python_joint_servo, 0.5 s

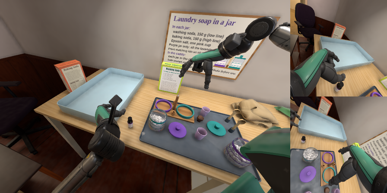R joints 80 106 -52 122 103 -68 5, 397 -388 294, 0 1 -100, 97 26 0, 96, tips 15 -12 123, 23 105 125, 6 106 125, -10 40 66, -21 39 59. L joints 33 14 -60 126 -25 -89 123, 465 -65 172, 59 -61 -52, -72 -69 -1, 31, tips 15 -15 124, 15 -78 125, 6 -44 75, -10 -40 66, -22 -39 60. Torso joints 242. Base. Head -24 33. Camera 137 -37 504, 69 -34 -64, -40 -91 5
right.servo_j([1.404, 1.857, -0.916, 2.132, 1.800, -1.195, 0.084])
right.gripper.move(0.096)
right.move_thumb(0.015, -0.012, 0.123)
right.move_index(0.023, 0.105, 0.125)
right.move_middle(0.006, 0.106, 0.125)
right.move_ring(-0.010, 0.040, 0.066)
right.move_little(-0.021, 0.039, 0.059)
left.servo_j([0.574, 0.241, -1.044, 2.192, -0.443, -1.552, 2.147])
left.gripper.move(0.031)
left.move_thumb(0.015, -0.015, 0.124)
left.move_index(0.015, -0.078, 0.125)
left.move_middle(0.006, -0.044, 0.075)
left.move_ring(-0.010, -0.040, 0.066)
left.move_little(-0.022, -0.039, 0.060)
torso.move(0.242)
base.move(0.000, 0.000, 0.000)
head.move(-0.420, 0.574)

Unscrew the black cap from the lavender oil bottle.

right.move_index(0.023, 0.106, 0.125)
right.move_little(-0.021, 0.040, 0.059)
left.servo_j([0.474, 0.257, -1.201, 2.055, -0.695, -1.343, 2.445])
left.move_index(0.015, -0.079, 0.125)
left.move_little(-0.021, -0.039, 0.060)
head.move(-0.417, 0.575)
